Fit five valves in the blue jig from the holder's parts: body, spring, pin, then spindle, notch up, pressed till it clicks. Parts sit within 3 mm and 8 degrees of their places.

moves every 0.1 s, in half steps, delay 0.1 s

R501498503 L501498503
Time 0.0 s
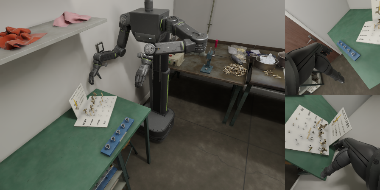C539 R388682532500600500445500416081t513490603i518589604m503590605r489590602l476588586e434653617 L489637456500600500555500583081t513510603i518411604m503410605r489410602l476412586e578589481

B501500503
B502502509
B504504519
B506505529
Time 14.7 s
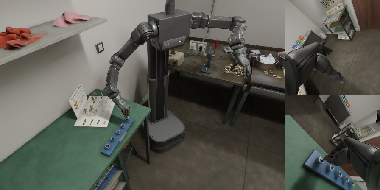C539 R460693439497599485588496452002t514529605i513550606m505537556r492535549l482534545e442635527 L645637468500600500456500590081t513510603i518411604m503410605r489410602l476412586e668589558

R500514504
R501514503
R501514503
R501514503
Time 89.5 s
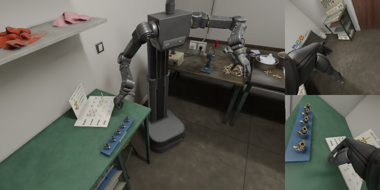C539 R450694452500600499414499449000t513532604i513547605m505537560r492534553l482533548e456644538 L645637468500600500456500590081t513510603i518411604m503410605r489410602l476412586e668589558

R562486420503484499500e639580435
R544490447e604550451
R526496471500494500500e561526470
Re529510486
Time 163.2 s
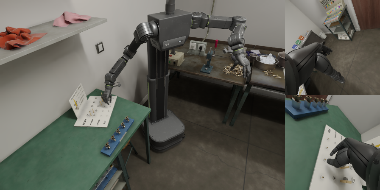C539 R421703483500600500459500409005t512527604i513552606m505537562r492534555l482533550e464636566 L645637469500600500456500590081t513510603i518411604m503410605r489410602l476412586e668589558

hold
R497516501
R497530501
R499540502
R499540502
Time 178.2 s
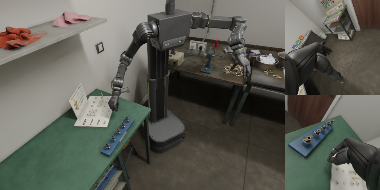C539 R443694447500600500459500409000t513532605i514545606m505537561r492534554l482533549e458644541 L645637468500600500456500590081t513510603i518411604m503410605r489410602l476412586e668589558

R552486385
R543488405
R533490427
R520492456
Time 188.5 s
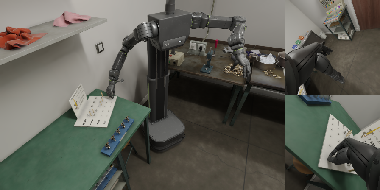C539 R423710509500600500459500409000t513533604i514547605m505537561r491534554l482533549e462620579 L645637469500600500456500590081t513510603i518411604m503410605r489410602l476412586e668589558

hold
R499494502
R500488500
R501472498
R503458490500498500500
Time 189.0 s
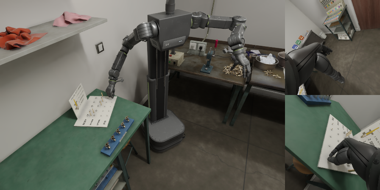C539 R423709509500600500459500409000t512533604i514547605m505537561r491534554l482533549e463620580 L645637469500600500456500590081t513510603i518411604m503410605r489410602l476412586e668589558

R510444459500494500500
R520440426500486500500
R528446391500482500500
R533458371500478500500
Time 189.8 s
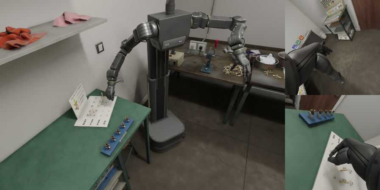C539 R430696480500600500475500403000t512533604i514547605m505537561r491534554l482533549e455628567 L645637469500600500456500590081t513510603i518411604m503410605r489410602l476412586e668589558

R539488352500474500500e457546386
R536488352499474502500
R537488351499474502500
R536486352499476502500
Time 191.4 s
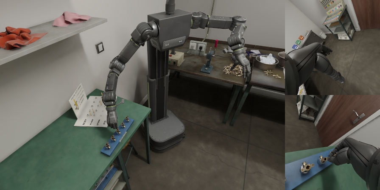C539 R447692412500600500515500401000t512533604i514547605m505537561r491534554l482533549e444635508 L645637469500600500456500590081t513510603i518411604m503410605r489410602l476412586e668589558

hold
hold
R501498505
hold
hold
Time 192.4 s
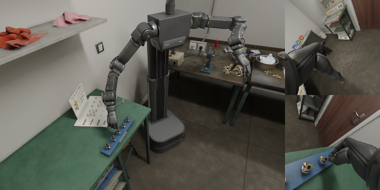C539 R447693412500600500515500401000t512533604i514547605m505537561r491534554l482533549e445635508 L645637468500600500456500590081t513510603i518411604m503410605r489410602l476412586e668589558

R501524503
R501514503
hold
hold
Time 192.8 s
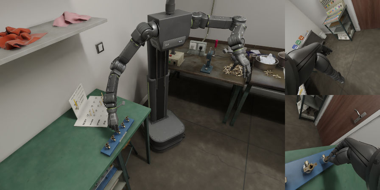C539 R447696412500600500515500401000t512533604i514547605m505537561r491534554l482533549e446636508 L645637468500600500456500590081t513510603i518411604m503410605r489410602l476412586e668589558

hold
Rt500501500
Ri500499500
Rt500499500i500501500
Rt500499500i500502500
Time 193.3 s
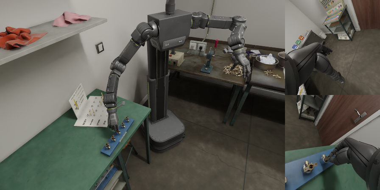C539 R447696412500600500515500401000t512533604i513547605m505537561r491534554l482533549e446636508 L645637468500600500456500590081t513510603i518411604m503410605r489410602l476412586e668589558

Rt500498500i500502500
Rt500497500i499503500
Rt500496500i499503500
Rt500496500m500500501r500500501l500500501
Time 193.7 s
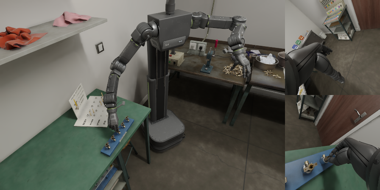C539 R447696412500600500515500401001t512530604i513550605m505537561r491534554l482533549e446636508 L645637468500600500456500590081t513510603i518411604m503410605r489410602l476412586e668589558

hold
Ri500501500
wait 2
R500480504
R497460510
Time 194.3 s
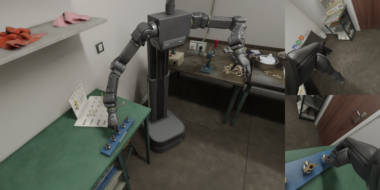C539 R447696413500600500515500401004t512528604i513551605m506537562r491534555l482533550e446636508 L645637468500600500456500590081t513510603i518411604m503410605r489410602l476412586e668589558

R485450535498504499500
R470454564500506500500
R455470594500510500500
R446486614501512498500
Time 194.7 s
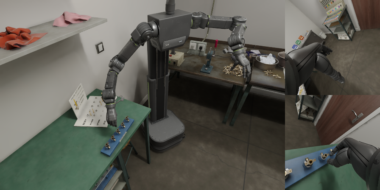C539 R443689422500600500512500401004t512527604i513551605m506537562r491534555l482533550e442634517 L645637468500600500456500590081t513510603i518411604m503410605r489410602l476412586e668589558

R442502626501514498500
R440512629500514500500
R439518631500514500500
R437520630500514500500
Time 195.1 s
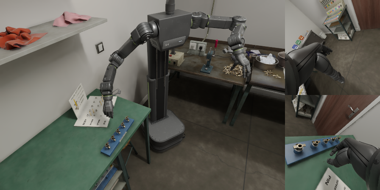C539 R435690439500600500505500400004t512527604i513551605m506537562r491534555l482533550e441632535 L645637468500600500456500590081t513510603i518411604m503410605r489410602l476412586e668589558

R437524630502514501500
R438530628502516501500
R441538623500514500500
R447548613500514500500
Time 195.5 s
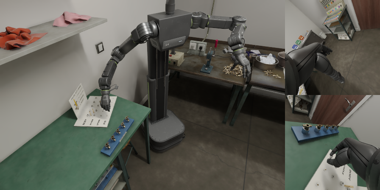C539 R424696461500600500497500400004t512527604i513551605m505537562r491534555l482533550e443629550 L645637468500600500456500590081t513510603i518411604m503410605r489410602l476412586e668589558

R457552586
R472550557
R485536530
hold
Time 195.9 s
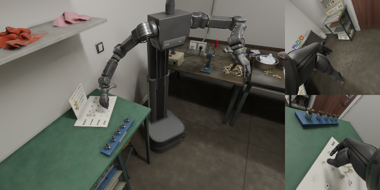C539 R420702470500600500493500400004t512527604i513551605m506537562r491534555l482533550e446628555 L645637469500600500456500590081t513510603i518411604m503410605r489410602l476412586e668589558

hold
hold
hold
R501500503500502500500
hold
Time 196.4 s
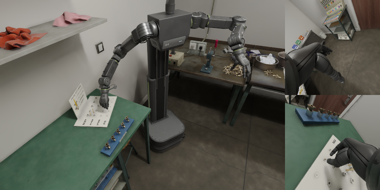C539 R420703471500600500493500400004t512527604i513551605m505537562r491534555l482533550e446628555 L645637468500600500456500590081t513510603i518411604m503410605r489410602l476412586e668589558

hold
hold
R500516500
R499530502
R499540502
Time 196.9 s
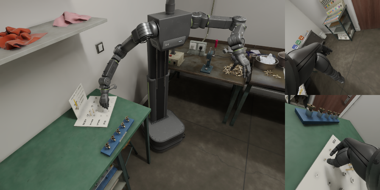C539 R420705471500600500492500400004t512527604i513551605m506537562r491534555l482533550e446629555 L645637468500600500456500590081t513510603i518411604m503410605r489410602l476412586e668589558

R499538502
R500526500
hold
hold
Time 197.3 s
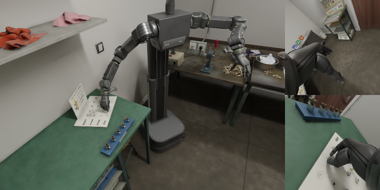C539 R420710471500600500492500400004t512527604i513551605m505537562r491534555l482533550e447631553 L645637468500600500456500590081t513510603i518411604m503410605r489410602l476412586e668589558

R499502502
hold
hold
Rt500503500i500498500
Rt500505500i500496500
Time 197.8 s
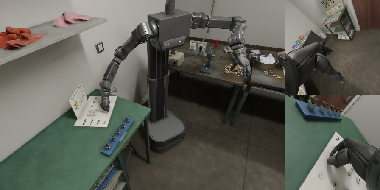C539 R419711471500600500492500400004t512527604i513551605m505537562r491534555l482533550e447631552 L645637468500600500456500590081t513510603i518411604m503410605r489410602l476412586e668589558

Ri500496500
Rt500505500i500495500
Rt500503500i500495500
Rt500501500i500498500
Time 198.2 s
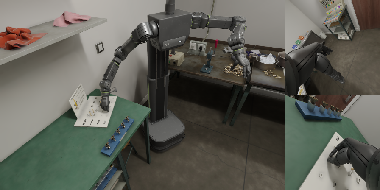C539 R419711471500600500492500400000t512532605i513547606m505537562r491534555l482533550e447631552 L645637468500600500456500590081t513510603i518411604m503410605r489410602l476412586e668589558

Rt501502499i501497499
Rt501503499m500499499r500500499l501500499
hold
hold
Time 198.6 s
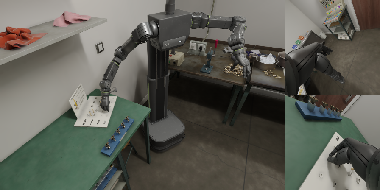C539 R419711471500600500492500400000t513533604i514546606m506537562r491534555l482533549e447631552 L645637468500600500456500590081t513510603i518411604m503410605r489410602l476412586e668589558

hold
hold
hold
hold
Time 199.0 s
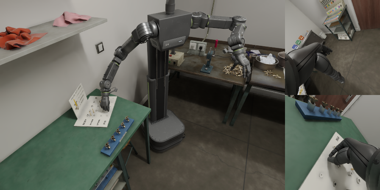C539 R419711471500600500492500400000t513533604i514546606m506536561r491534554l482533549e447631552 L645637468500600500456500590081t513510603i518411604m503410605r489410602l476412586e668589558

R497498501
R497496501
hold
R500496500
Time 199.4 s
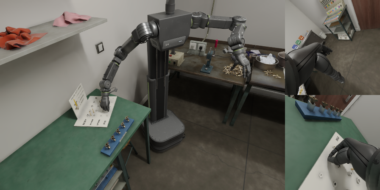C539 R419710471500600500492500400000t513533604i514546606m506536561r491534554l482533549e447631552 L645637468500600500456500590081t513510603i518411604m503410605r489410602l476412586e668589558

hold
hold
hold
R501494503
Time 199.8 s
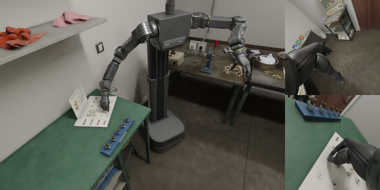C539 R419710470500600500492500400000t513533604i514546606m506536561r491534554l482533549e447631552 L645637468500600500456500590081t513510603i518411604m503410605r489410602l476412586e668589558

R499488502
R500472500
R503458490500498500500e495490509
R513444461500496500500
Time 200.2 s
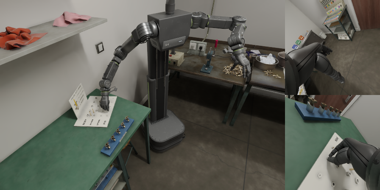C539 R419708470500600500492500400000t513533604i514546606m506536561r491534554l482533549e447630554 L645637468500600500456500590081t513510603i518411604m503410605r489410602l476412586e668589558

R523440428500492500500
R533446394500490500500
R538458374500488500500
R540468362500486500500
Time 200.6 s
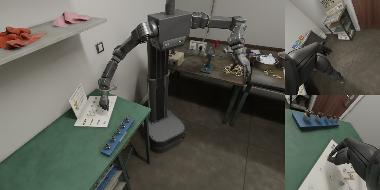C539 R423699459500600500497500400000t513533604i514546606m506536561r491534554l482533549e443631546 L645637469500600500456500590081t513510603i518411604m503410605r489410602l476412586e668589558

R542474358500486500500
R543478356498486499500
R543480356498486499500
R543482356500486500500
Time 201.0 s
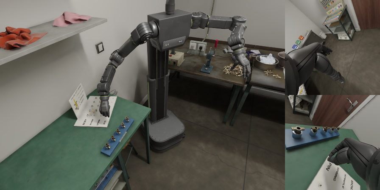C539 R430695433501600500505500400000t513533604i514546606m506536561r491534554l482533549e441633527 L645637468500600500456500590081t513510603i518411604m503410605r489410602l476412586e668589558

R543482356499486502500
R542482358499486502500
R541482364497486501500
R532482387498488499500
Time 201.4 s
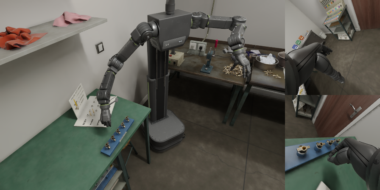C539 R437693411501600501513501401000t513533604i514546606m506536561r491534554l482533549e443633505 L645637468500600500456500590081t513510603i518411604m503410605r489410602l476412586e668589558

R526484414
R515488449
R509492475499498502500
R504496493499498502500
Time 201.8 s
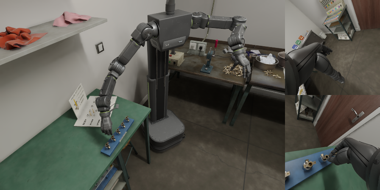C539 R440692400501600500516500401000t513533604i514546606m506536561r491534554l482533549e447631493 L645637468500600500456500590081t513510603i518411604m503410605r489410602l476412586e668589558

hold
hold
hold
hold
hold
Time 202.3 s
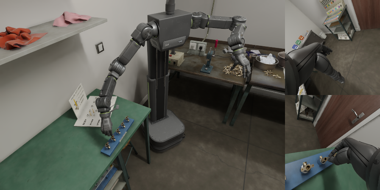C539 R440692399500600500517500401000t513533604i514546606m506536561r491534554l482533549e447631493 L644637468500600500456500590081t513510603i518411604m503410605r489410602l476412586e668589558

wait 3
R502510504
R502522504
R502526504
R501524503
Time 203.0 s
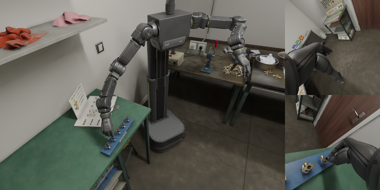C539 R441694399500600500517500401000t513533604i514546606m506536561r491534554l482533549e448632492 L645637468500600500456500590081t513510603i518411604m503410605r489410602l476412586e668589558

hold
hold
hold
hold
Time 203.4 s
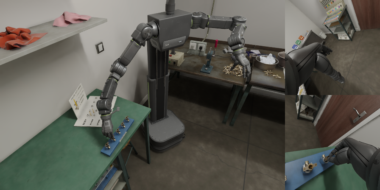C539 R441696399500600500517500401000t513533604i514546606m506536561r491534554l482533549e449633492 L645637468500600500456500590081t513510603i518411604m503410605r489410602l476412586e668589558

hold
Rt500501500i500499500
Rt500501500i500499500
Rt500499500i500501500
Rt500498500i500502500
Rt500497500i500503500
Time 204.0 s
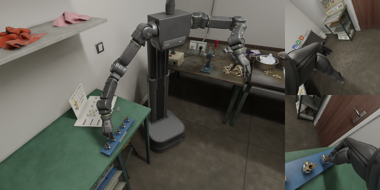C539 R441696399500600500517500401000t513532605i514547606m506536561r491534554l482533549e449633492 L645637468500600500456500590081t513510603i518411604m503410605r489410602l476412586e668589558

Rt500497500i500503500
Rt500496500i499504500m500500501r500500501
Rl500500501
hold
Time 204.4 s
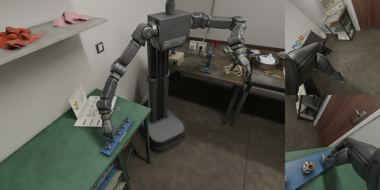C539 R441696399500600500517500401003t512528605i513551606m506536562r491534555l482533549e449633492 L645637468500600500456500590081t513510603i518411604m503410605r489410602l476412586e668589558

hold
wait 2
R500478504
R497460510500502500500
R487450534500506500500
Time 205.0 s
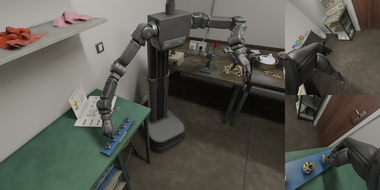C539 R441695399500600500517500401004t512527605i513552606m506536562r491534555l482533550e448632493 L645637468500600500456500590081t513510603i518411604m503410605r489410602l476412586e668589558

R478454563500512500500
R467470594500518500500
R458486617500522500500
R452500627500526500500
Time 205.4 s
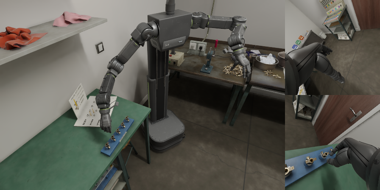C539 R436689411500600500509500400004t512527605i513552606m506536562r491534555l482533550e441631507 L644637468500600500456500590081t513510603i518411604m503410605r489410602l476412586e668589558

R449508632500528500500e494512628
R448516634500528500500
R448520634500528500500
R448526634500526500500
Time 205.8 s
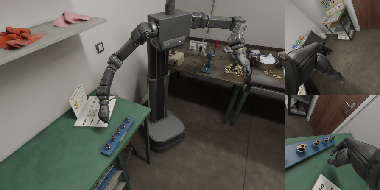C539 R430690429500600500496500400004t512527605i513552606m506536562r491534555l482533550e441633527 L645637468500600500456500590081t513510603i518411604m503410605r489410602l476412586e668589558

R448530631500526500500
R452540624502524501500
R456548613502524501500
R467552585502518501500
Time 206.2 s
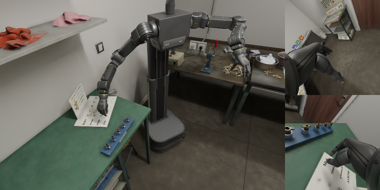C539 R422696449500600500482500402004t512527605i513552606m506536562r491534555l482533550e444633543 L645637469500600500456500590081t513510603i518411604m503410605r489410602l476412586e668589558

R479550557
R489536531500506500500
hold
hold
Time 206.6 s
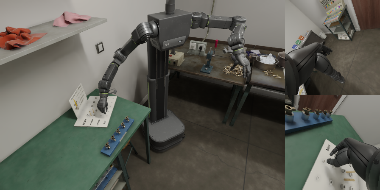C539 R418703458500600500476500403004t512527605i513552606m506536562r491534555l482533550e447634546 L645637468500600500456500590081t513510603i518411604m503410605r489410602l476412586e668589558

hold
hold
hold
R499514502
R499530502
